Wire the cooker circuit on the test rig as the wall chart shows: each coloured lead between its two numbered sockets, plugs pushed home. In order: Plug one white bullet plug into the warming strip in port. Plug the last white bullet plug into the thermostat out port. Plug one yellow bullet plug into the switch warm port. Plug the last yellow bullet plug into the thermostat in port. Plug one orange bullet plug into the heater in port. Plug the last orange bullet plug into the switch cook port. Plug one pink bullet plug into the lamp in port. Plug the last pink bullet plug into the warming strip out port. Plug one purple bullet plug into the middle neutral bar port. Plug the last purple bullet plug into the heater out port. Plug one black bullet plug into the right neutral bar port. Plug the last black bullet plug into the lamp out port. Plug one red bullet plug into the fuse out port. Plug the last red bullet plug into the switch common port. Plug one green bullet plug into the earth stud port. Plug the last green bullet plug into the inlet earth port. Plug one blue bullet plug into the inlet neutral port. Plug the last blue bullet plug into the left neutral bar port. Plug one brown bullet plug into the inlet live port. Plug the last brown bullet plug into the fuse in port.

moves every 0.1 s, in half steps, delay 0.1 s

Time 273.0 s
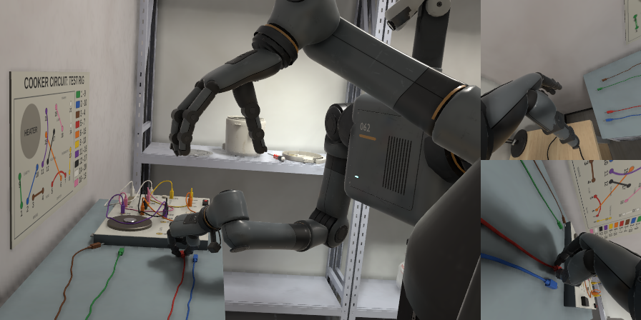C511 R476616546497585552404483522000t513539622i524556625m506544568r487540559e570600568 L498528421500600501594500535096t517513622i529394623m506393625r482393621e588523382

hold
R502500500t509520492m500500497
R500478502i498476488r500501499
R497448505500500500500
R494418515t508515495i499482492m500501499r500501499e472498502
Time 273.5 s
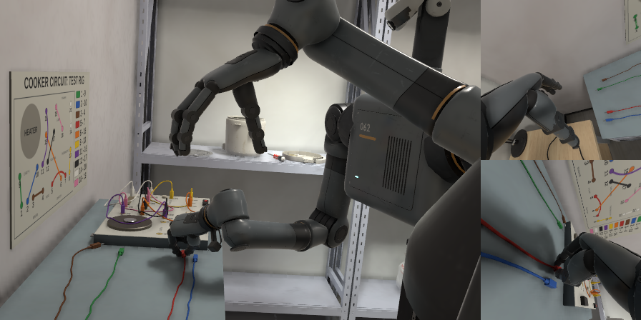C511 R477614546497585552404484522000t513538623i524556625m506544565r487542557e570600568 L498528421500600501594500535096t517513622i529394623m506393625r482393621e588523382

R492404533t507509497i499488495m500501499r500501499
R487406564
R480420592498500502500t506513496i499486494
R476440608491494507500t505516495i499484493
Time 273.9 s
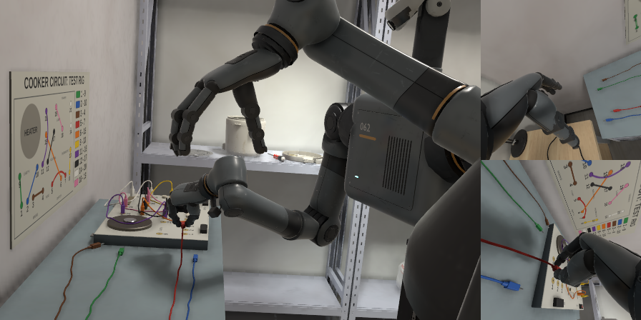C511 R475596554497585552404483522000t516536623i524556625m506545564r486543556e564599569 L498528420500600501594500535096t517513622i529394623m506393625r482393621e588523382

R477460616482486513500t504514495i499486494
R481472614470480516500t504513496i499488495
R484480607460476518500t505515495i499485494
R485486601454474516500t505517494i499483492e539492531
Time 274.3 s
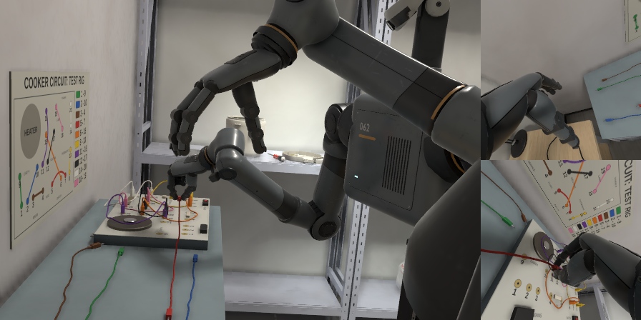C511 R469586577487591539404479516000t516536623i524556625m506545563r486543556e568598578 L498528421500600501594500535096t517513622i529394623m506393625r482393621e588523382

R487492597451474513500t505519493i499481491
R487496595450474505500t505521492i498479490
R486500591451474499500t505524491i498477489
R486502589451476493500t506524491
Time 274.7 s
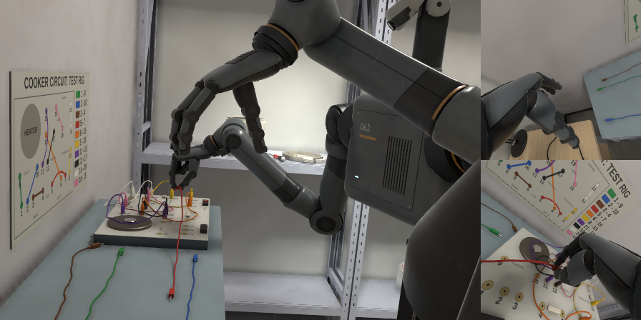C511 R465584597476597502403476505000t516536623i524556625m506545563r486543556e571595585 L498527421500600501594500535096t517513622i529394623m506393625r482393621e588523382

R488506586450476487500
R489510582453474480500t507522491
R494514577456474474500
R503524566461474467500
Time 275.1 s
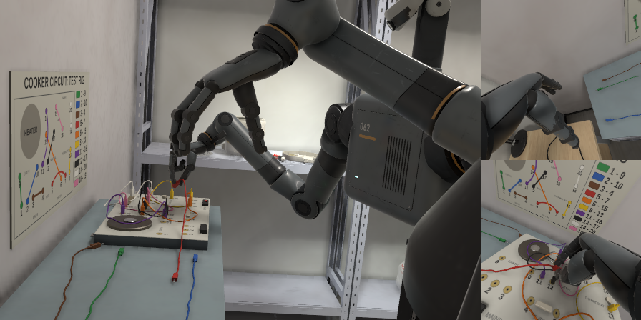C511 R463585612486594468401484495000t515537623i524556625m506545563r486543556e560587597 L498527421500600501594500535096t517513622i529394623m506393625r482393621e588523382

R515536552467476462500e449428555
R528548528473478461500e476436550
R537556507481482466500e497454539
R534554495491490479500e517478524
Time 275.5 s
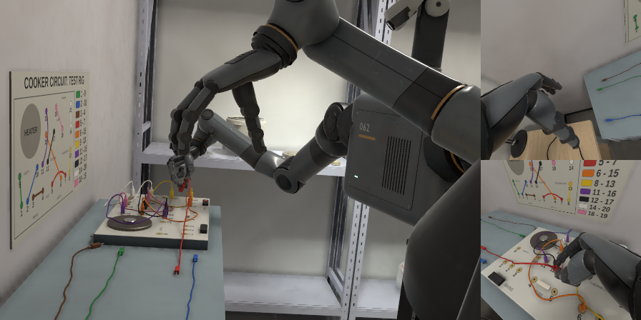C511 R466593624522578442404509475000t515537623i524556625m506545563r486543556e549572609 L498528421500600501594500535096t517513622i529394623m506393625r482393621e588523382

R521542493e526496515
R511524494t507519493i498479490e521502507
R504508497t507512496i499486494
Rt507510497i499488495
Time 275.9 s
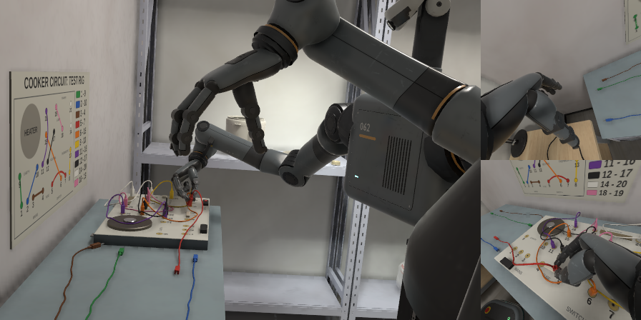C511 R472601623532573440406516470000t515537623i524556625m506545563r486543556e553570613 L498528421500600501594500535096t517513622i529394623m506393625r482393621e588523382

R500502500
hold
Rt503511497
hold
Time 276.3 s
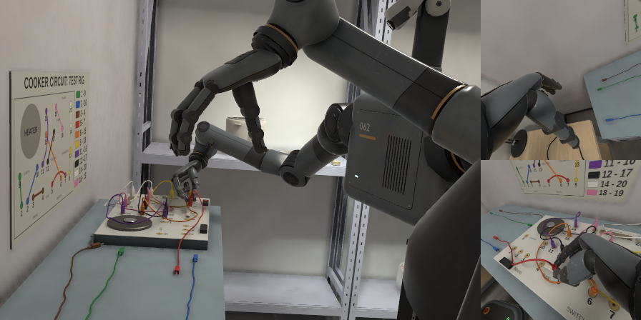C511 R472602623532574440406516470000t518535624i524556625m506545563r486543556e553570613 L498528421500600501594500535096t517513622i529394623m506393625r482393621e588523382

hold
hold
R500504502498500500500
R500508502496500503500t503512496i499489496
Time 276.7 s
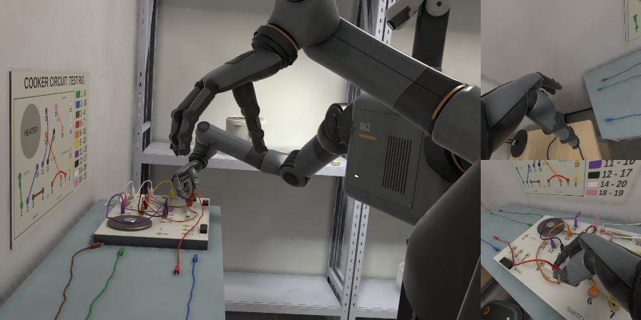C511 R472602623532574440406516470000t517535624i524556625m506545563r486543556e553570613 L498528421500600501594500535096t517513622i529394623m506393625r482393621e588523382

R498510502
R500512500
R500512500
R500510500
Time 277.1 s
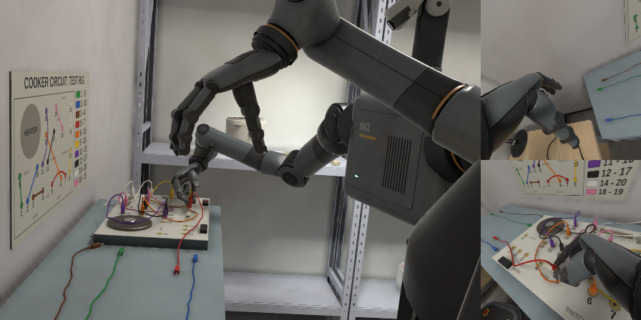C511 R472604623531573439406515470000t517536624i524557625m506545563r486543556e552570612 L498527421500600501594500535096t517513622i529394623m506393625r482393621e588523382

hold
R500502500t501511497
hold
Rt501512496i499487495
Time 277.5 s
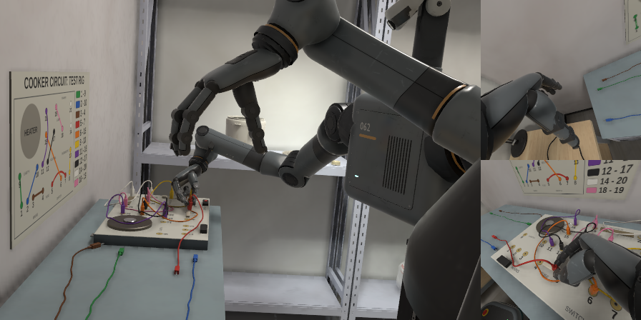C511 R472605623531573439406515470000t517536624i524557625m506545563r486543556e552570612 L498528421500600501594500535096t517513622i529394623m506393625r482393621e588523382

Rt502515495i499485494r500500501
Rt503518494i499482492
R496504503502500500500t503520493i498479491
R495504505504500497500t504522491i498478489
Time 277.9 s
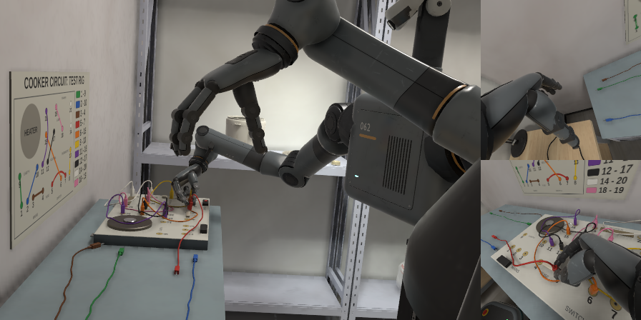C511 R472605623531573439406515470000t516536623i524556625m506545563r486543556e552570612 L498528421500600501594500535096t517513622i529394623m506393625r482393621e588523382

R495506505503500495500t504524491i498477489
R493506505
R495508505502500498500
hold
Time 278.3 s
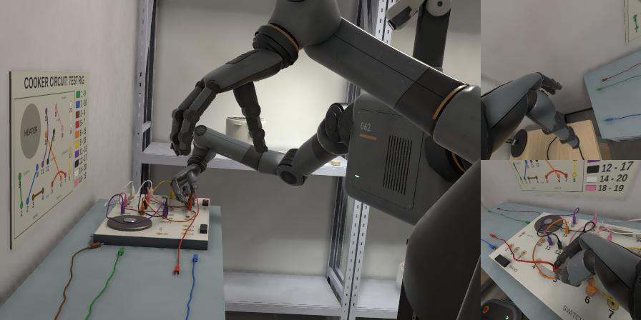C511 R471605624533573441406517470000t513536623i524554625m506545563r486543557e550569613 L498527421500600501594500535096t517513622i529394623m506393625r482393621e588523382

hold
hold
R498502500
R500498500
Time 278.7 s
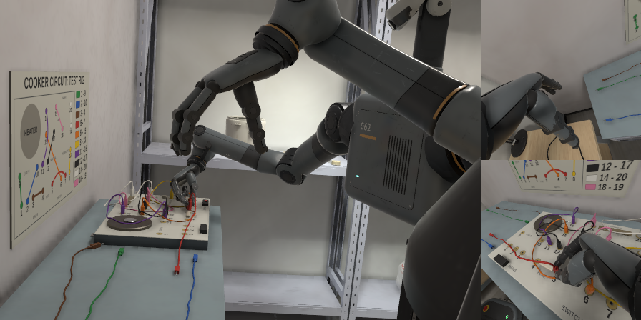C511 R471606625533574441406518470000t513536623i524554625m506545563r486543557e550568613 L498527420500600501594500535096t517513622i529394623m506393625r482393621e588523382

R500492500
R500488500
R498488500
R500490500
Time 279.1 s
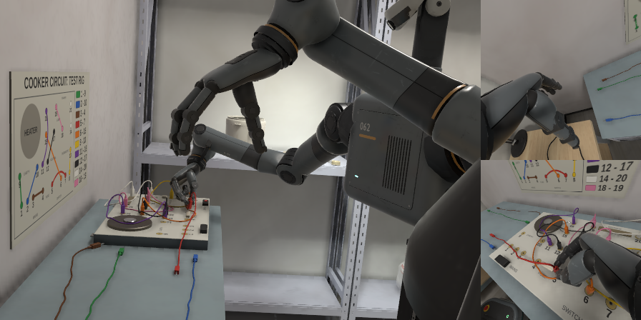C511 R471604625533574441406518470000t512537623i524554625m506545563r486543557e550568613 L498527421500600501594500535096t517513622i529394623m506393625r482393621e588523382

R500492502t508516495i499483493r500500499
Rt507510498i499489496
hold
hold
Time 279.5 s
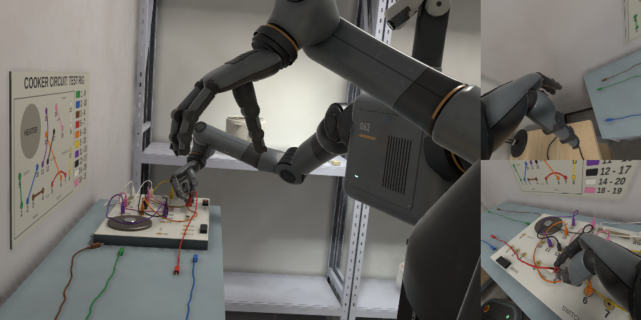C511 R471603625533574441406518470000t511537623i524554625m506545563r486543556e550568613 L498527421500600501594500535096t517513622i529394623m506393625r482393621e588523382

Rt505512496
hold
hold
R501498496507500491500
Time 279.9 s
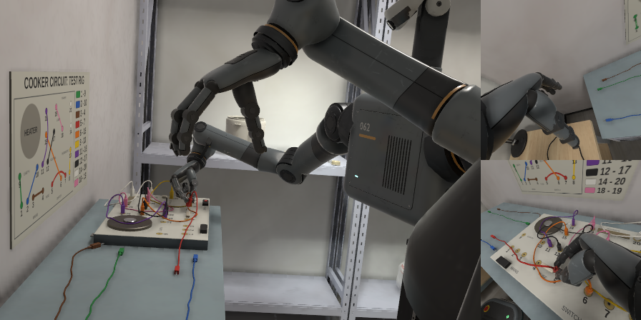C511 R471603625533574441406518470000t512536623i524555625m506545563r486543556e550568613 L498528421500600501594500535096t517513622i529394623m506393625r482393621e588523382

R503498492513500480500
R503500490515500476500
R501500490515500476500
R499504494510500485500
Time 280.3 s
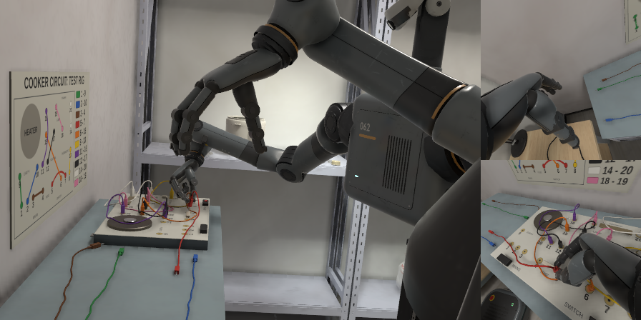C511 R472603624542574447409531472000t512536623i524555625m506545563r486543556e550567614 L498527421500600501594500535096t517513622i529394623m506393625r482393621e588523382

R500508498
R504506499
R508502501
R512500500
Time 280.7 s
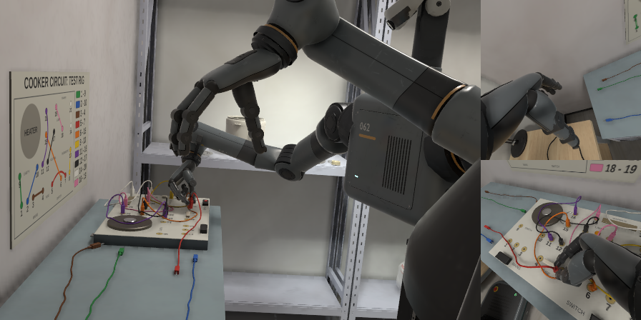C511 R472604623547573450412539473000t512536623i524555625m506545563r486543556e549566614 L498528421500600501594500535096t517513622i529394623m506393625r482393621e588523382

R514500500
R518498500t503511497i499489496
R520498499e528498510
R522500501e530494514
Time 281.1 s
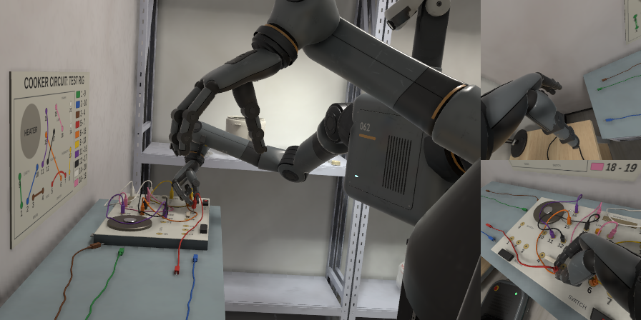C511 R475604623547573450411538474000t512536623i524555625m506545563r486543556e552567614 L498528421500600501594500535096t517513622i529394623m506393625r482393621e588523382

R524500501e528494514
R522500501
R520498501
R512494500
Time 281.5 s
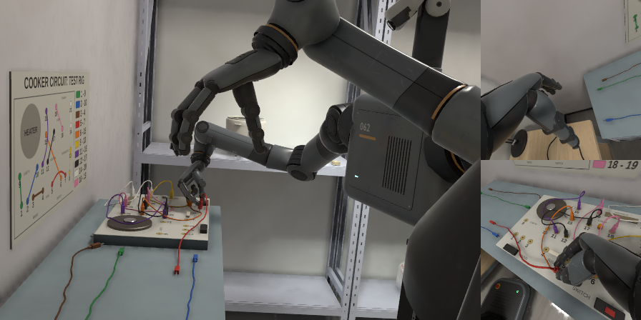C511 R480604623546573450411538474000t511536623i524554625m506545563r486543556e558566617 L498527421500600501594500535096t517513622i529394623m506393625r482393621e588523382

R504488499
R492486499
R484486498
R476490499
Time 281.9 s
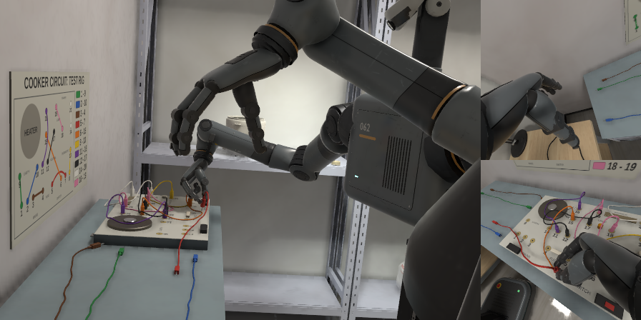C511 R481602624546573450411538474000t511536623i524554625m506545563r486543556e559566617 L498527421500600501594500535096t517513622i529394623m506393625r482393621e588523382

R474496500
R472500500
R472504500
R476504499
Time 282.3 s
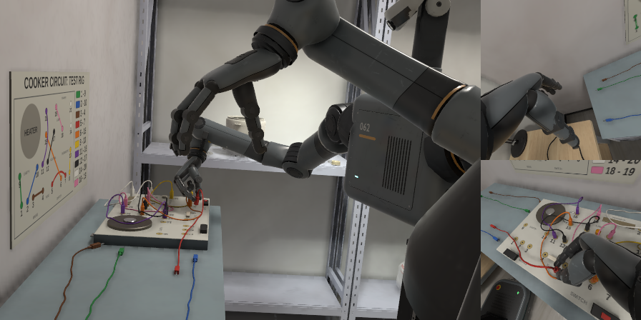C511 R475601623547573450412538473000t511536623i524554625m506545563r486543556e554564617 L498528421500600501594500535096t517513622i529394623m506393625r482393621e588523382

R484504498
R490502499
R496502501
hold
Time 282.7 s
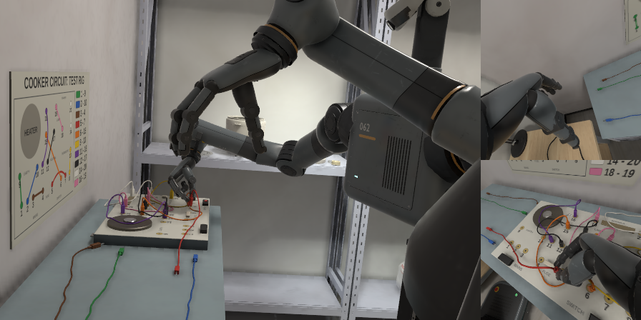C511 R471601623547573450412538473000t511536623i524554625m506545563r486543556e549563616 L498528421500600501594500535096t517513622i529394623m506393625r482393621e588523382

R500500500
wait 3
R498504500500500498500
R496508501501500496500
R498510500
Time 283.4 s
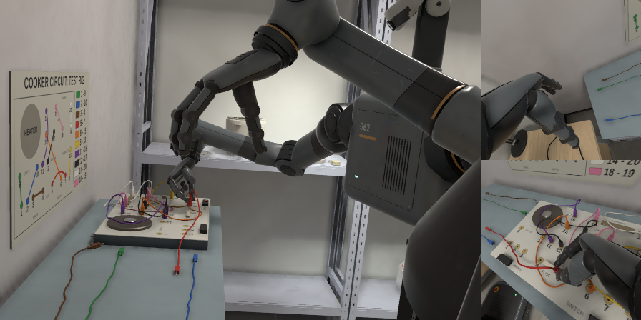C511 R471602623547573450412539473000t511536623i524554625m506545563r486543556e549563616 L498527421500600501594500535096t517513622i529394623m506393625r482393621e588523382

R500510500
R500510500
R500510500
hold
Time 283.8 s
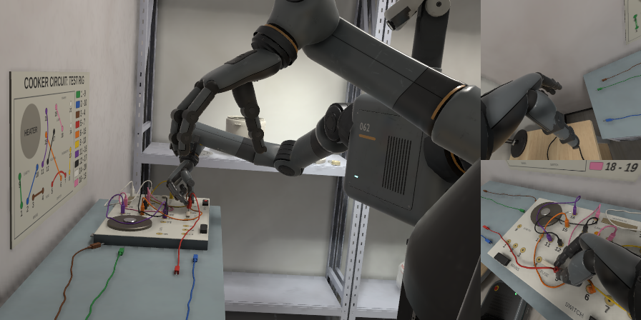C511 R470604623548572450412540474000t511536623i524554625m506545563r486543556e548563615 L498528421500600501594500535096t517513622i529394623m506393625r482393621e588523382

hold
hold
R498504502
R499508504
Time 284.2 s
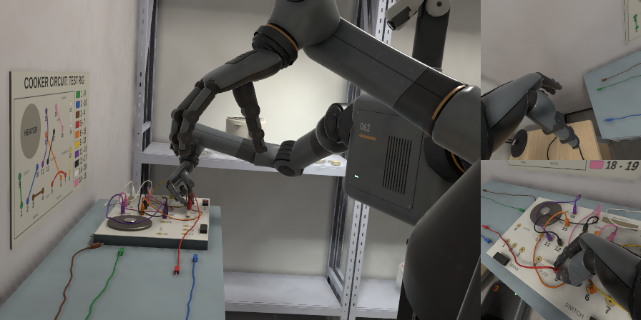C511 R470605623548572450412540474000t511536623i524554625m506545563r486543556e548563615 L498528421500600501594500535096t517513622i529394623m506393625r482393621e588523382

R499512504t503513496i499489495
R500514502t504515495i499487494
R502512500t505518494i499485493
Rt506520493i499484492
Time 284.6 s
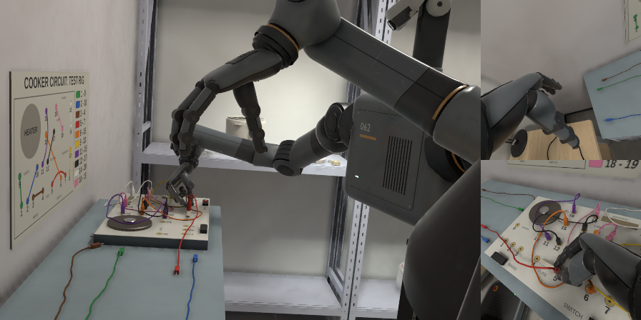C511 R470606624548572450412540474000t510536623i524553625m506545563r486543556e547563615 L498528420500600501594500535096t517513622i529394623m506393625r482393621e588523382

R500506500t507522492i499482491
Rt507524491i498480490
hold
Rt508523491
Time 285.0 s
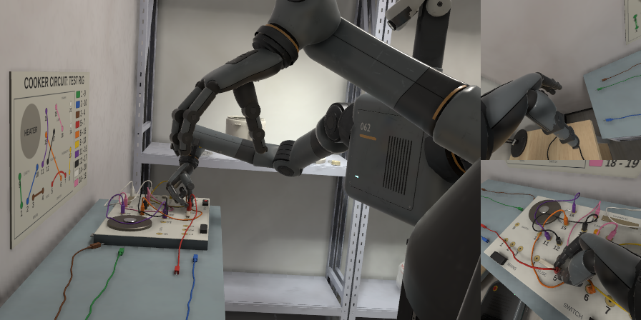C511 R470606624548572450412540474000t509537622i524552624m506545563r486543556e547563615 L498528420500600501594500535096t517513622i529394623m506393625r482393621e588523382

Rt509523491
R500500500
hold
R498502500
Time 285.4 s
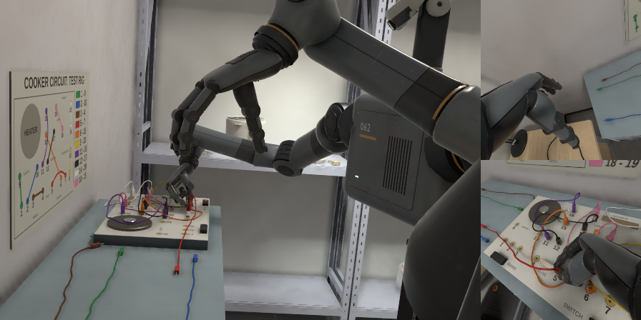C511 R470606624548572451412540474000t508538622i524552624m506545563r486543556e547563615 L498528420500600501594500535096t517513622i529394623m506393625r482393621e588523382

hold
R500500500t510521492
hold
hold
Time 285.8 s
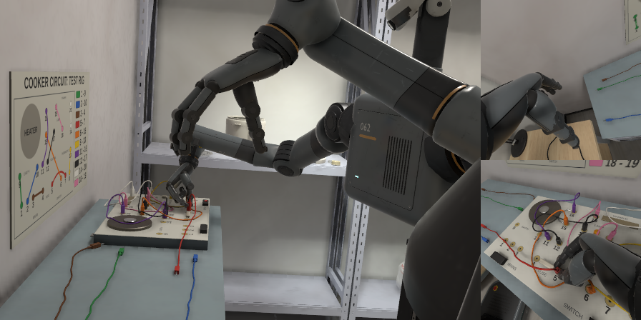C511 R470606624548572451412540474000t507539622i524552624m506545563r486543556e547563615 L498527421500600501594500535096t517513622i529394623m506393625r482393621e588523382

hold
R500500500t511521492
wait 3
Rt510518494i499483492
R500502500t504508498i499493497
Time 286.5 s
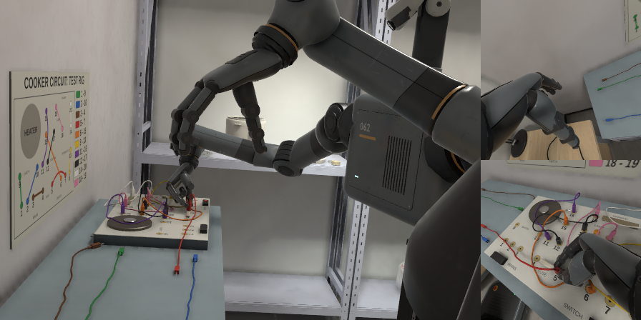C511 R470606624548572451412540474000t508539622i524552624m506545563r486543556e547563615 L498527421500600501594500535096t517513622i529394623m506393625r482393621e588523382

R500506500t500499500i500501500
Rt500499500
Rt500499500i500501500
Rt500499500i500502500
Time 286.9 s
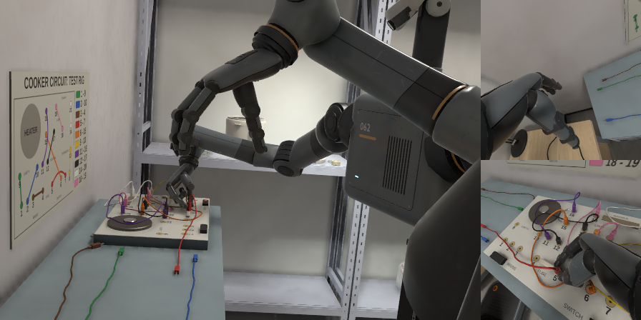C511 R470607624548572451412540474000t507537622i524555625m506545563r486543556e547563615 L498528421500600501594500535096t517513622i529394623m506393625r482393621e588523382

Rt501496500i501505500m500500501r500500501
Rt506493501i501508500m500499505r500499505
Rt508494501m500500506
Rt506498501i500503500m500500506r500499505
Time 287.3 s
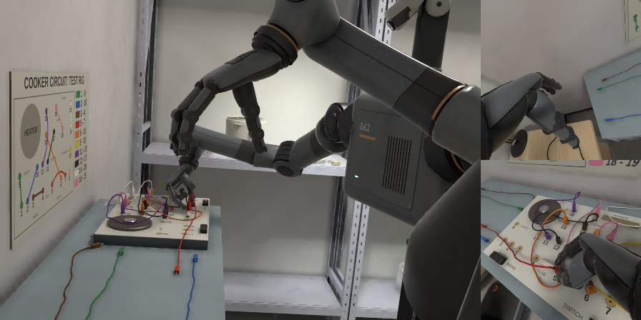C511 R470607624548572450412540474003t509533622i525559625m506544565r487542558e547563615 L498528421500600501594500535096t517513622i529394623m506393625r482393621e588523382

Rt504500500m500500506r500499505
Rr500499505
Rm500500503r500499504
R500494500
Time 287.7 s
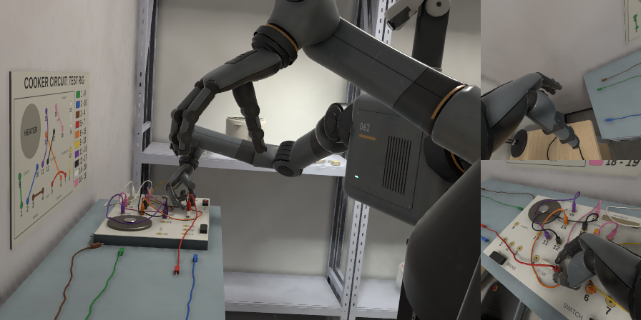C511 R470607624548572450412540474006t516530623i525562625m506544574r487541565e547563615 L498527421500600501594500535096t517513622i529394623m506393625r482393621e588523382

R500488500m500500501
R500484500
R500484500
R500488500
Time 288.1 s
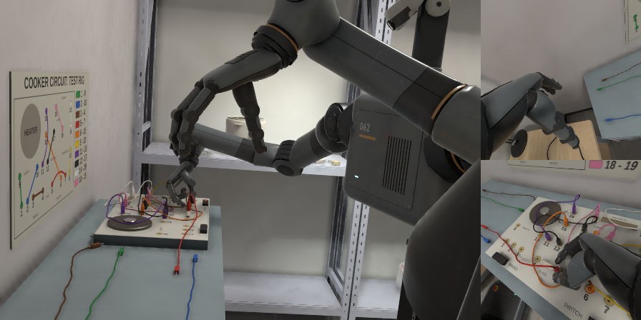C511 R470605624548572451412540474006t516530623i525562625m506544575r487540567e547563615 L498528421500600501594500535096t517513622i529394623m506393625r482393621e588523382

hold
hold
hold
R500496498496480513500
R500490498490462528500
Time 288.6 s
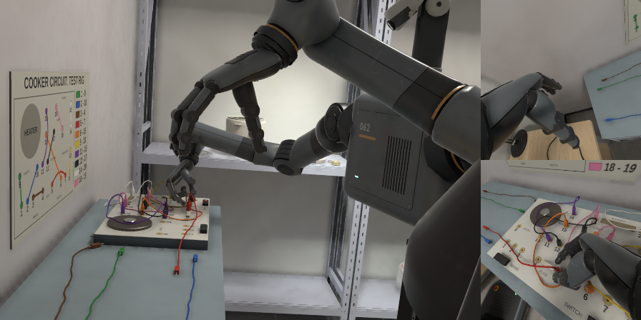C511 R470604624548572450412540474006t516530623i525562625m506544575r487540567e547563615 L498528421500600501594500535096t517513622i529394623m506393625r482393621e588523382

R500490498488456532500
R502492498490460532500
R502496498493472521500
R502498498495488509500
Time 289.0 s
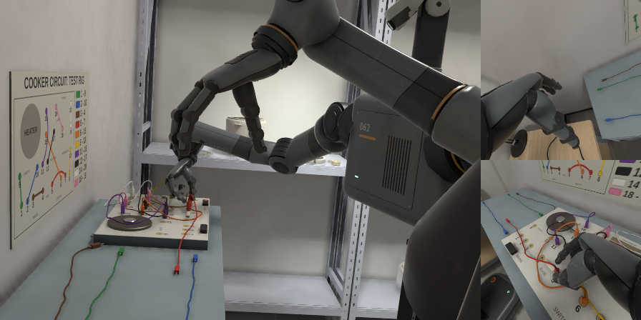C511 R470602624546578458417521449006t516530623i525562625m506544575r487540567e544561614 L498528421500600501594500535096t517513622i529394623m506393625r482393621e588523382

R500500500498496502500
R500500500
hold
hold
